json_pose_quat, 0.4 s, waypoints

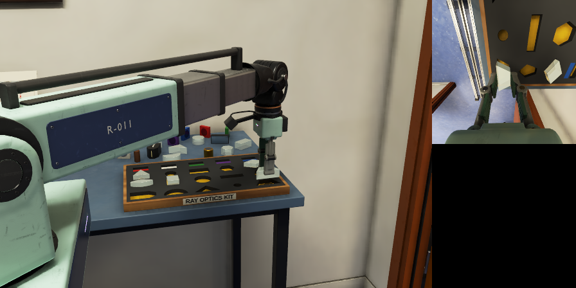R 560 429 66, 0 0 -100, -2 100 0, 25. Base. Camera 235 -493 462, 20 92 -33, 98 -21 -2
{"arm": {"position": [0.560, 0.429, 0.066], "rotation": [0.001, -0.009, 1.000, -0.001], "gripper": 0.025}, "base": [0.000, 0.000, 0.000]}

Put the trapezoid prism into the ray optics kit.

{"arm": {"position": [0.563, 0.427, 0.058], "rotation": [0.001, 0.004, 1.000, -0.001], "gripper": 0.000}}
